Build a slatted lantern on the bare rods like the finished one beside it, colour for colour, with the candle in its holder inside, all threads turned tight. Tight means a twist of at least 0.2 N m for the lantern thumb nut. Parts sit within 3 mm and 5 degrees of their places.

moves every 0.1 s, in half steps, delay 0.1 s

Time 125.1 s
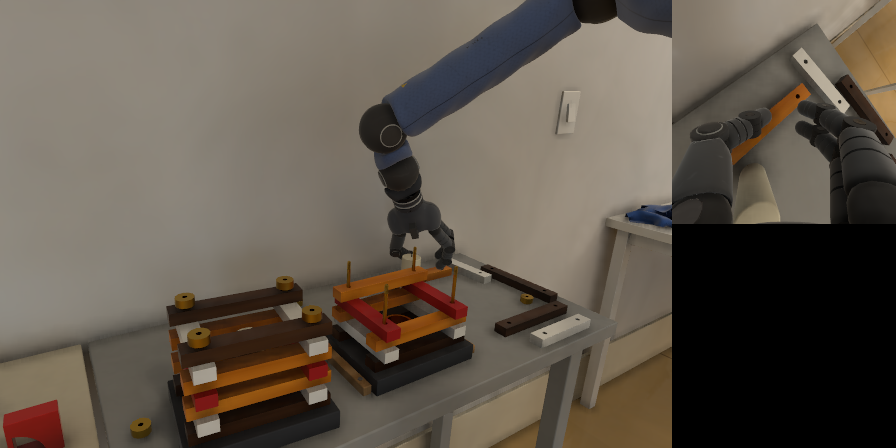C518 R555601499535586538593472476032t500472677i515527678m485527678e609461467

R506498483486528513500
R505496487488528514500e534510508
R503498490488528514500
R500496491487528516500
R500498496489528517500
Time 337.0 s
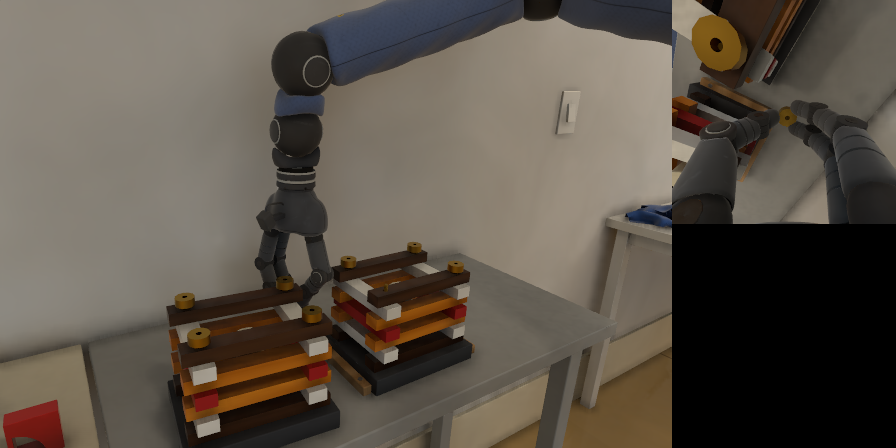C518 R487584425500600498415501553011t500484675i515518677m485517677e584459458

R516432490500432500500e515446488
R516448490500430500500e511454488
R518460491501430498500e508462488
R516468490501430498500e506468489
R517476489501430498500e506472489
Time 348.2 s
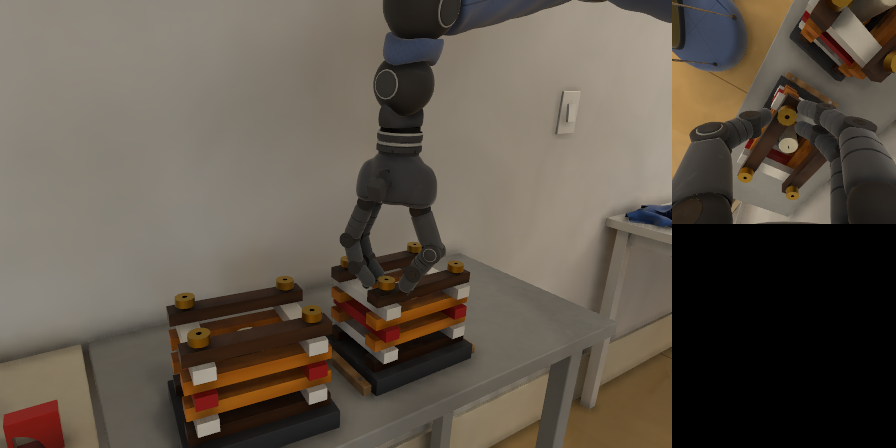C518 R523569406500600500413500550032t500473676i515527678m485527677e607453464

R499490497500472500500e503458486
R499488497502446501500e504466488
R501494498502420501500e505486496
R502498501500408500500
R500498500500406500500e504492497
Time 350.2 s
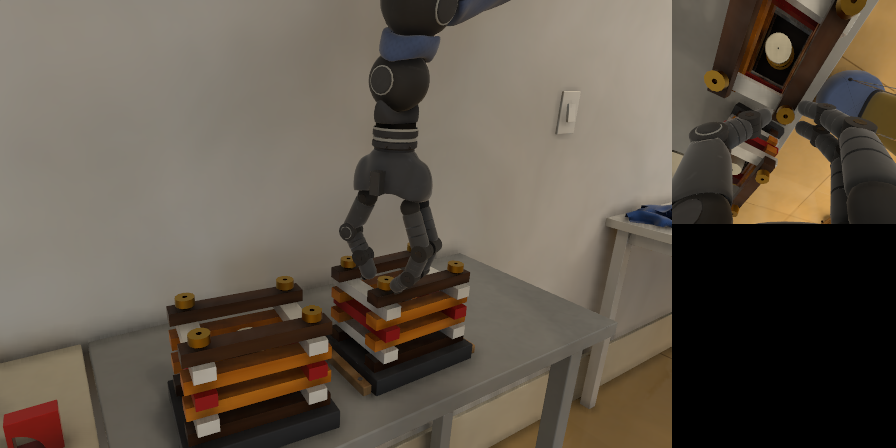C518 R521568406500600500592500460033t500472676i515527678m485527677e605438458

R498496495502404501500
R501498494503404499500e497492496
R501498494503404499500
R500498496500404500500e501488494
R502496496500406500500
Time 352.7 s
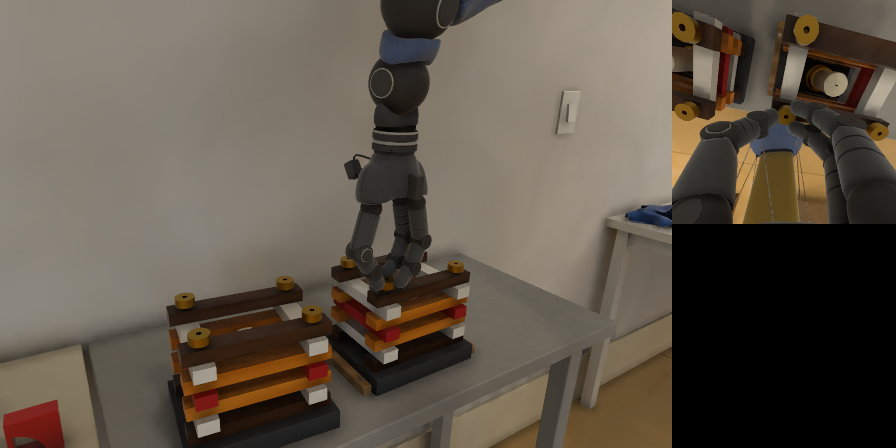C518 R521569405500600500587500550012t500482677i515517678m485516677e604435456

R500498500500598500500t500507497e506516510
R502498501500600500500
R502498501500600500500e506516510
R502498501500598500500t500509497
R502498501500596500500m500496499e506516510
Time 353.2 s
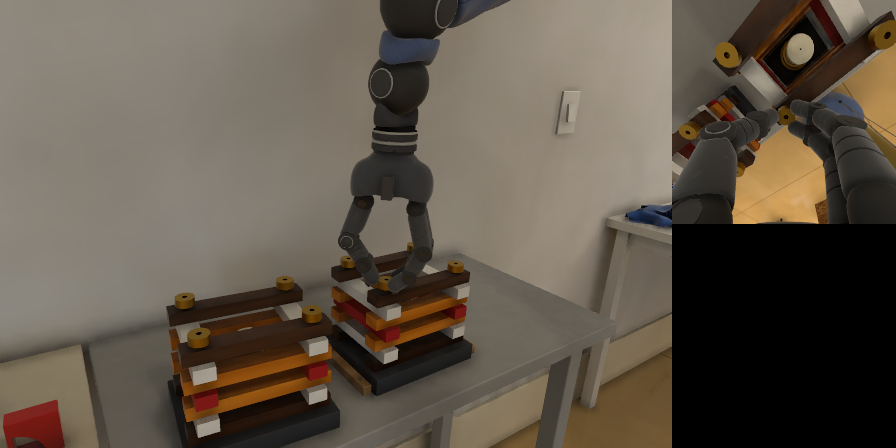C518 R521569406500600500592500460013t500481676i515517678m485517677e605439458

R504498500500594500500i500494498
R504496500498594499500e507516508
R504498500498592499500i500495499
R505498498500594500500t500508497m500496499e505516507
R505498498500594500500t500507497
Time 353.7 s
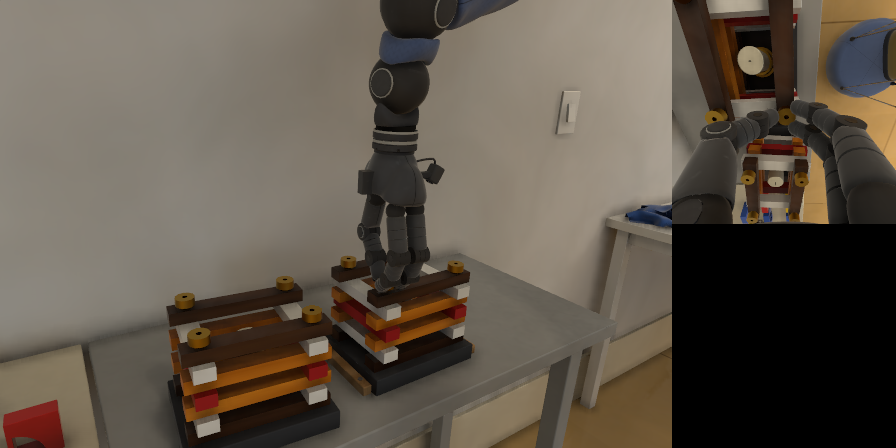C518 R521569407500600500536500407013t500482676i515518678m485517678e606442460

R505498498500594500500i500496499m500497499e505516507
R505498496498594499500t500506498
R505498496498594499500t500505498m500497499e503514506
R505498496500594500500
R503498495500592500500
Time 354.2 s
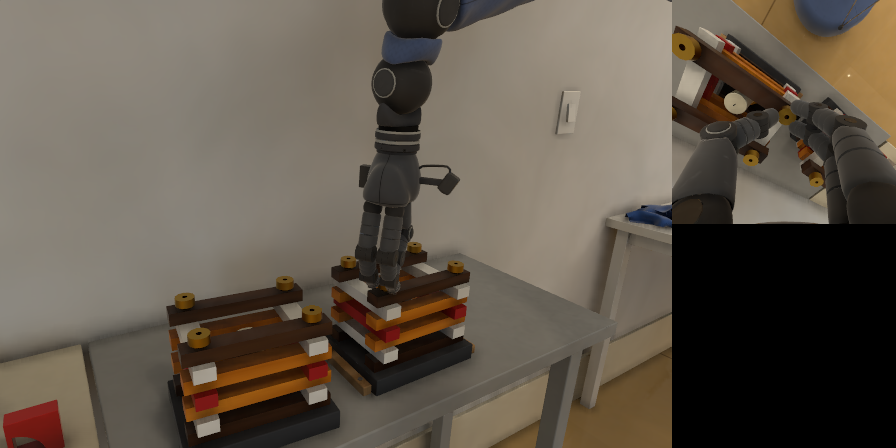C518 R522569407500600500450500414013t500482676i515518678m485518678e607445461

R503498495498592499500e503514506
R503498495498594499500i500496498
R503498495500594500500e503516506
R501498494500594500500
R501498494500594500500t500503499i500497499m500497499e502512505
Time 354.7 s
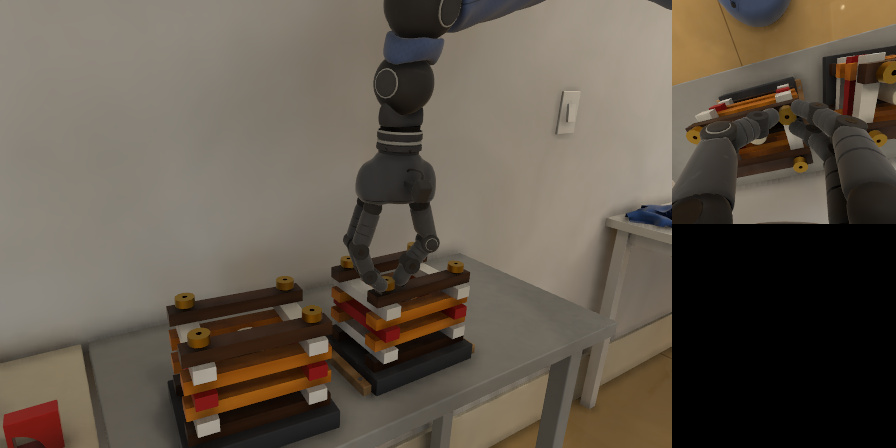C518 R523569406500600500401500484013t500482676i515518678m485518678e607448463

R500498496498594499500t500501500i500499500m500499500
R500498496498590499500t500499500i500501500m500501500e503512504
R500498496500558500500t500497500i500502500m500503500
R500498496502522501500t500496500i500504500m500504500
Rt500494500i500506500m500506500
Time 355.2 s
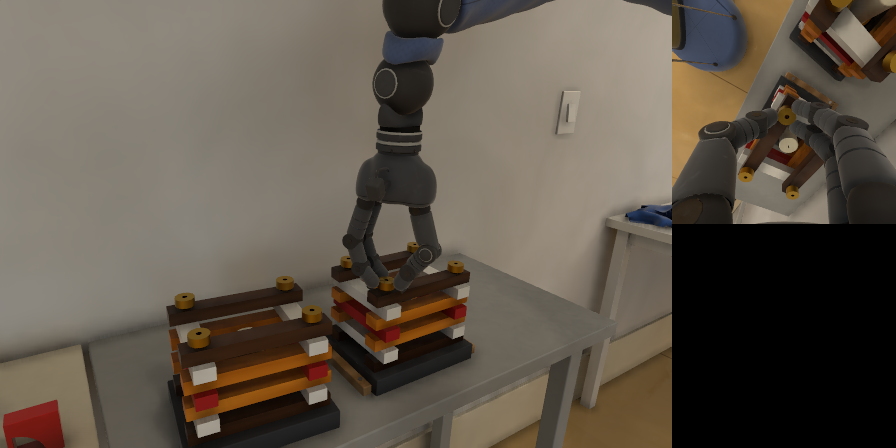C518 R523569405500600500414500551017t500480676i515520678m485520678e607450463

R501498498t500492500i500508500m500507500
Rt500494500i500505500
hold
R500496496500492500500e502488496
R499494497500476500500e502464488
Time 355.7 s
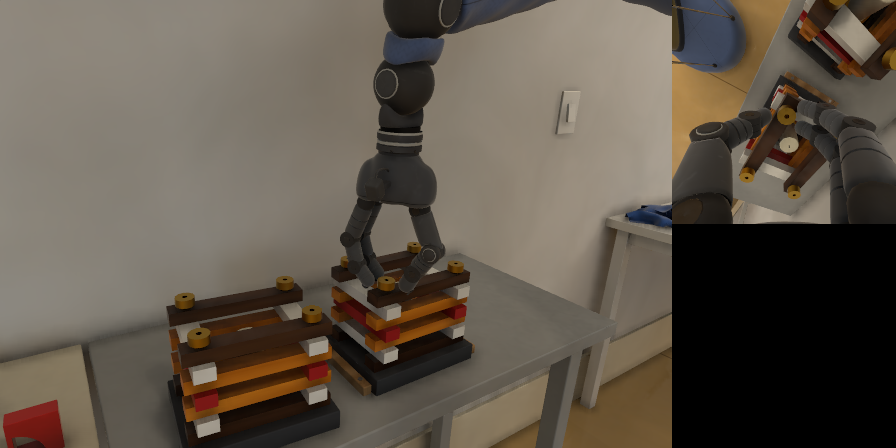C518 R523569406500600500414500551032t500472677i515527678m485527678e607450463

R499492497500454500500e504466488
R501494498500430500500e505480494
R502496501500414500500
R500498500502408501500
R500498500502406501500e500494496
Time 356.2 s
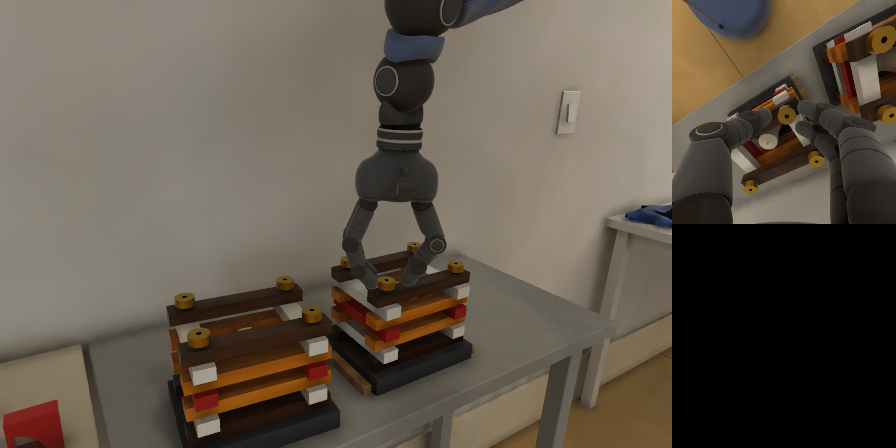C518 R523569406500600500400500495033t500472677i515527678m485527678e607443460

R498496499503406499500
R498496499501406498500
R498498499500408500500
R500498500500410500500
R501498498502410501500
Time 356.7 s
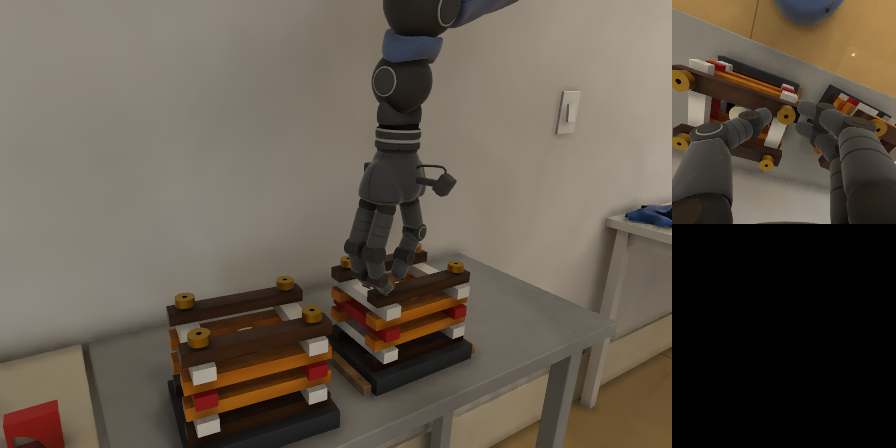C518 R522569407500600500440500420033t500472677i515527678m485527678e607441460

R497498496502408501500
R497496496503408499500e497492496
R496496498503408499500
R497498496500406500500e500490496
R497498496500404500500
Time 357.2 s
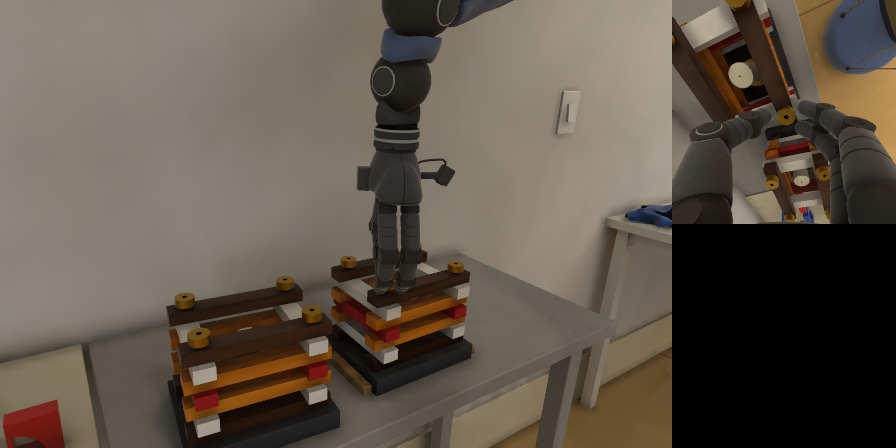C518 R522569407500600500531500405033t500472677i515527678m485527678e606439458

R497496496502404501500e498488495
R498498495502404501500
R498498495500402500500e498490495
R500498496501402498500
R500496496502402501500
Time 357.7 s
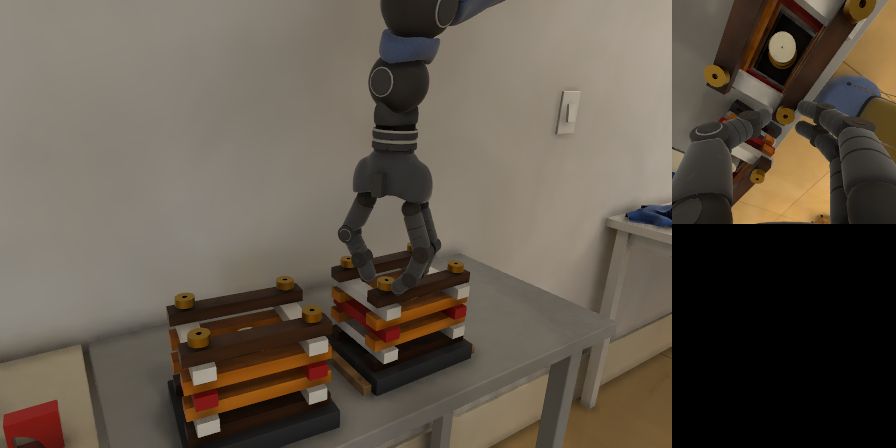C518 R521569406500600500594500467033t500472677i515527678m485527678e604435456

R500496496502402501500e501488494
R500496496502402501500
R501496494500404500500e497486492
R501498494500404500500
R500498496502402501500
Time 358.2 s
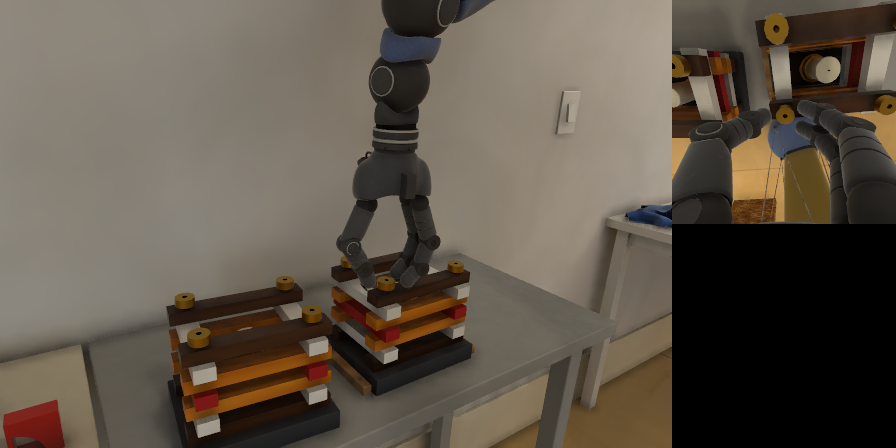C518 R521568405500600500583500555033t500472677i515527678m485527678e604430454

R502498496502402501500e499488493
R505498496500402500500
R503498495501402498500
R502496496502402501500t500508500i500494500m500492500e500488491
R502496496502402501500t500510500m500489500
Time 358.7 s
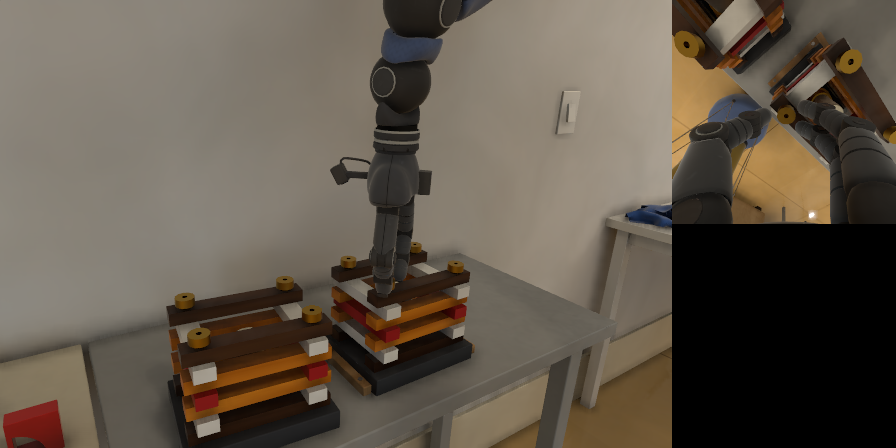C518 R522569405500600500515500599032t500472677i515527678m485527678e603428452

R504498497500412500500t500505500m500495500
R504500497500436500500t500505500i500494500m500495500e507528517
R501502498500460500500t500501499i500498499m500498499
R501502498500482500500t500507498i500495498m500494498
Rt500511496i500492497m500491497e500510504
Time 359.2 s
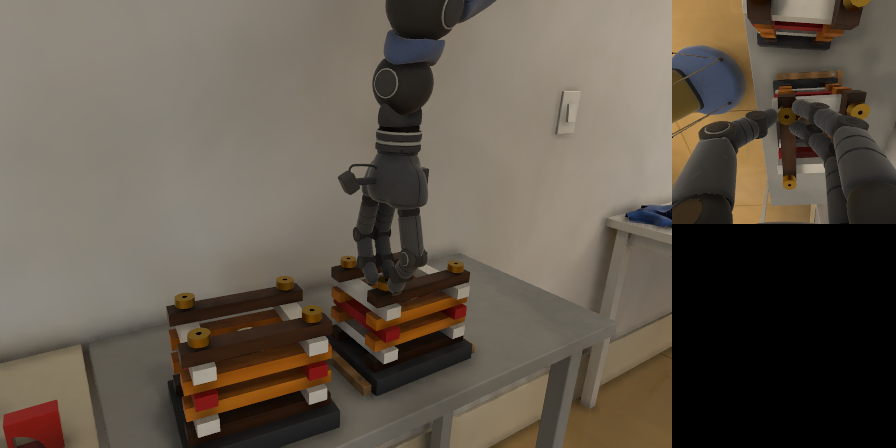C518 R522569405500600500455500589016t500480676i515520678m485518678e604428453

Rt500514495i500491497m500490497
Rt500514494i500490496m500489496
R499498497500514500500t500513495i500490497
R499498497500550500500t500512495i500491497m500490497
R499498497500580500500m500491497
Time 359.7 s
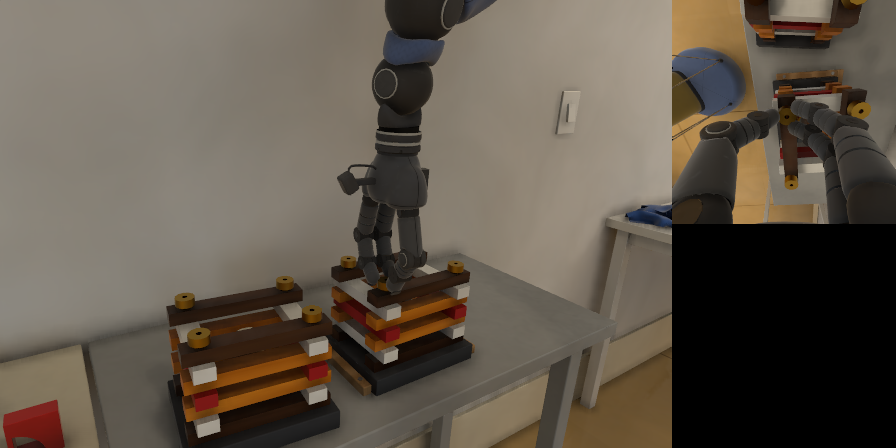C518 R522569405500600500463500593012t500483676i515518677m485517678e604429453

R498498499500592500500t500511496i500492498e503516508
R496498498500594500500t500510496i500493498m500492497
R498498499500596500500i500494498m500493497e503518511
R498498499500598500500t500509497m500494498
R498498499500598500500i500495498e502516510
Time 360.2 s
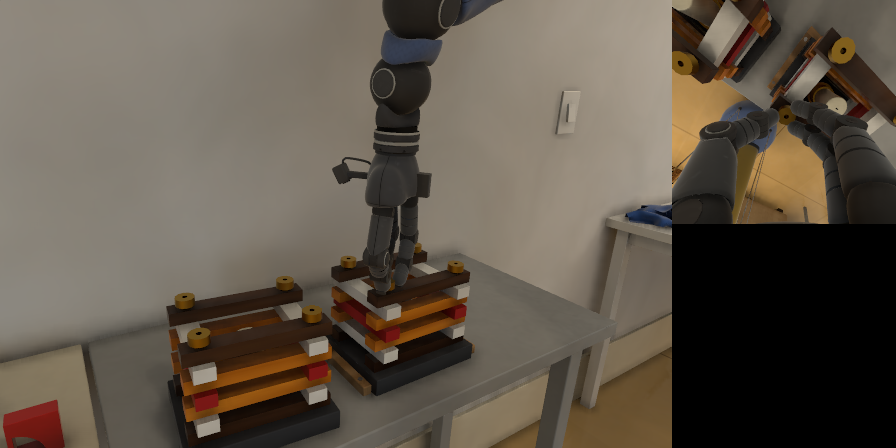C518 R522569405500600500548500588012t500482676i515518678m485516677e604433455

R500498500500598500500
R500498500500598500500e504516509
R500498500500598500500t500509497i500496499
R502498501500598500500t500508497m500495499e504518509
R502498501498598499500
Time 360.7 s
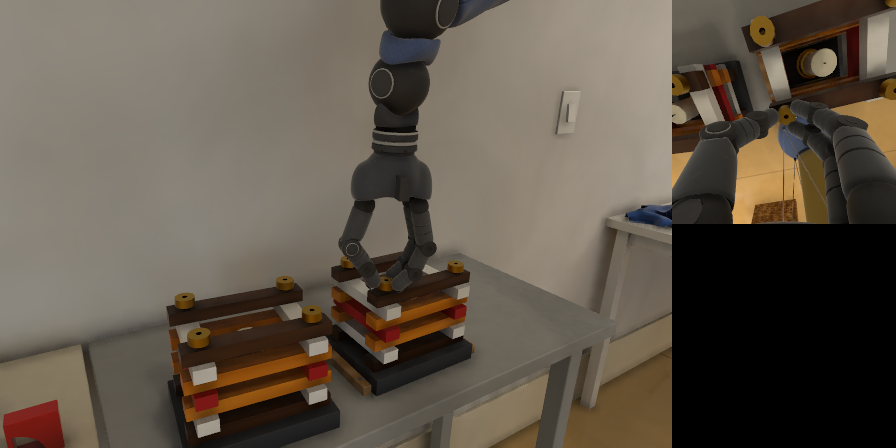C518 R521569406500600500599500515013t500482676i515518678m485516678e605437457

R502498501498598499500i500497499e506520510
R502498501500596500500t500507497m500496498
R504498500500594500500e505516507
R504498500500594500500t500506498i500498499m500496498
R504498500498594499500t500507498e504512505
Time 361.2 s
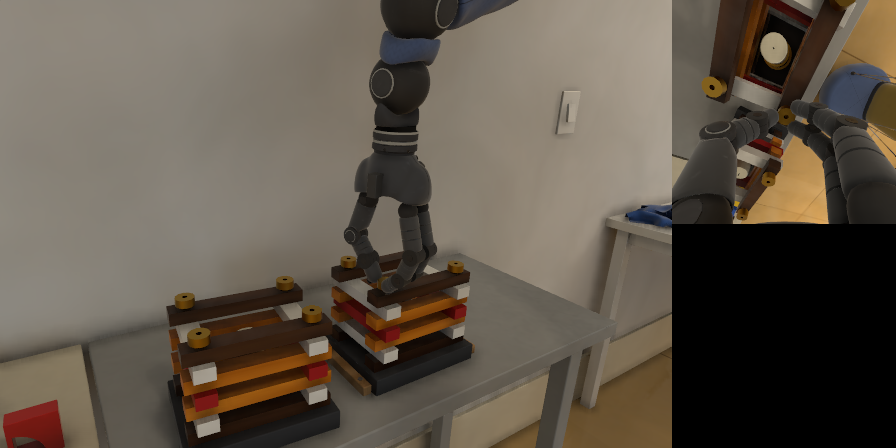C518 R521569406499600500573501431013t500482676i515518678m485516678e606441459

R504498500498594499500t500509497i500496499m500495498
R505498498501594498500
R505498498501594498500m500494498e503518508
R505498496498594499500t500508497
R505498496498594499500e505514507
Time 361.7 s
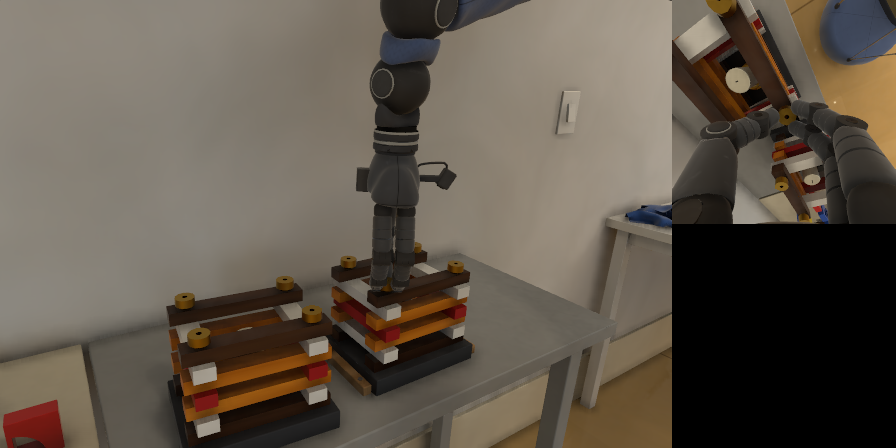C518 R522569407500600500493500400013t500482676i515518678m485517678e606444461

R505498496500594500500t500506497i500497498m500495498
R505498494500594500500t500506498i500497499
R504498493500594500500e503514506
R503498495498594499500t500507497i500495499m500494498e504510505
R503498495498594499500t500508497i500494498m500493498
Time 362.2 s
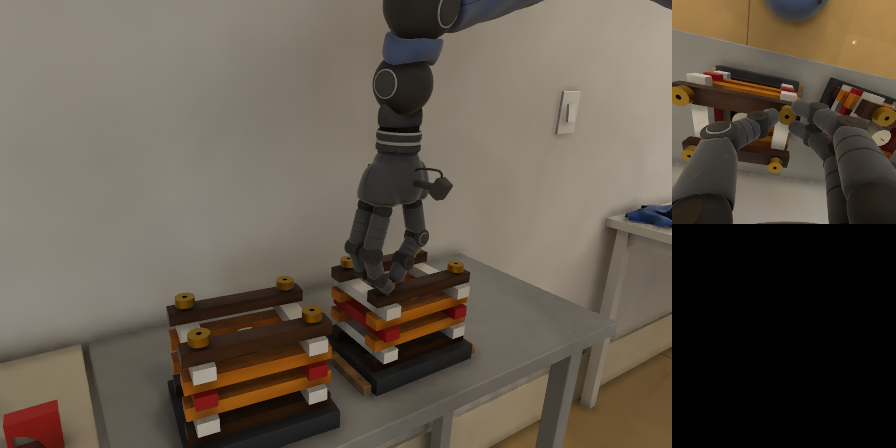C518 R522569407500600500418500443013t500482676i515519678m485517678e607448462

R501498494500594500500i500495498e503518508
R501498494500594500500t500506498m500494498
R501498494500594500500t500503499i500498499m500498499e503512506
R501498494500594500500t500499500i500501500m500501500
R500498496500572500500t500498500i500502500m500502500
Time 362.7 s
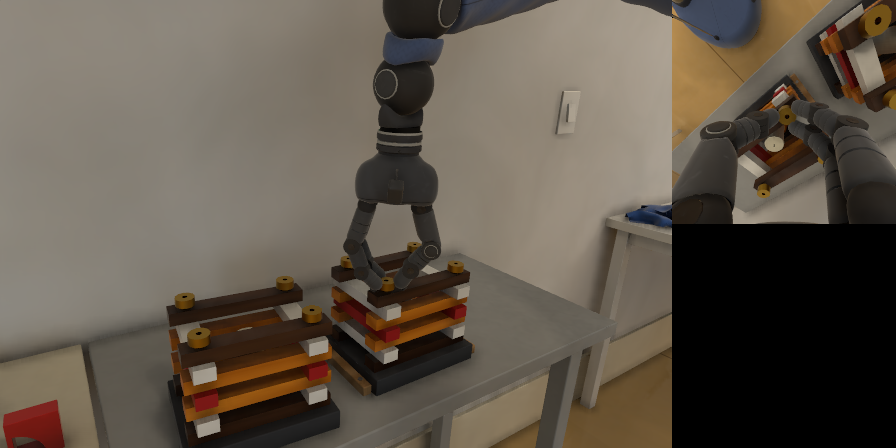C518 R523569406500600501407500536014t500482676i515519678m485518678e607451463

R499498497500534500500t500497500i500503500m500503500
R499498497500508500500t500496500i500504500m500504500
Rt500491500i500508500m500508500
hold
Ri500504500
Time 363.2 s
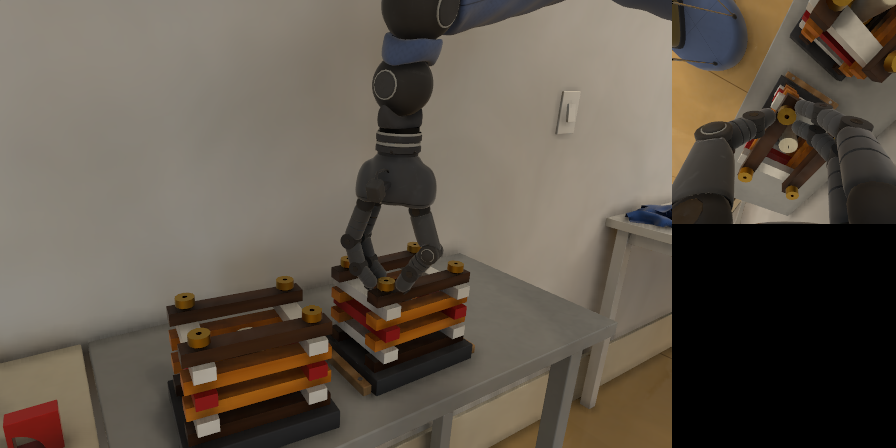C518 R523570406500600500413500550027t500475676i515525678m485524678e607452464

hold
R501496498500492500500i500499500e505478494
R501494498500476500500e505456487
R502492496500452500500e506466489
R501494498500426500500e506486497
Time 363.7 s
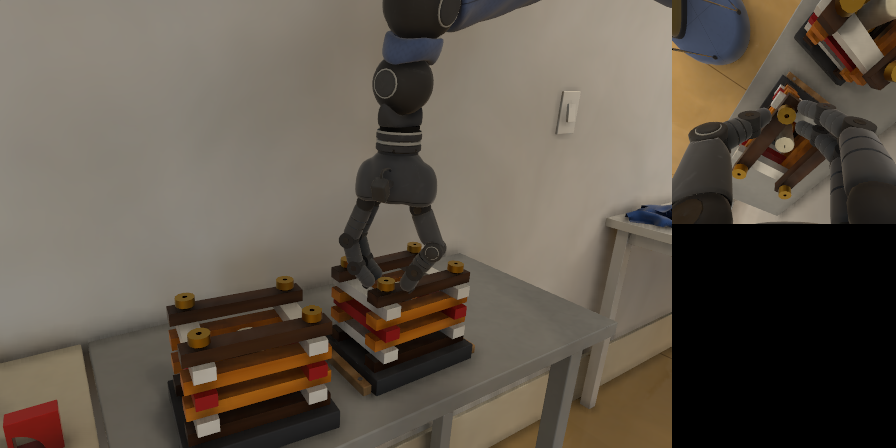C518 R523569406500600500407500538033t500472676i515527678m485527678e607447462

R500498500502410501500
R499498502502404501500e504492497
R500498500500404500500
R499496497500404500500e502490496
R498498499502404501500
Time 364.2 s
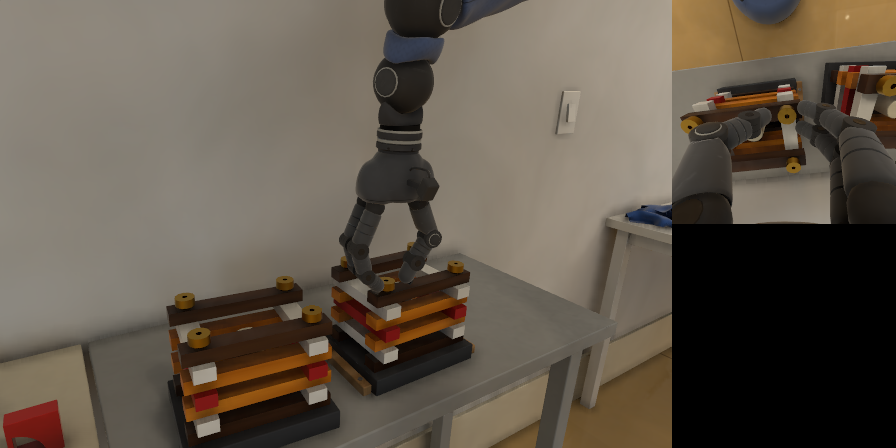C518 R523569406500600500411500455033t500472676i515527678m485527678e607443460

R498496499502406501500
R498498499503408499500
R498498499503408499500
R497498496500406500500
R499496497500406500500
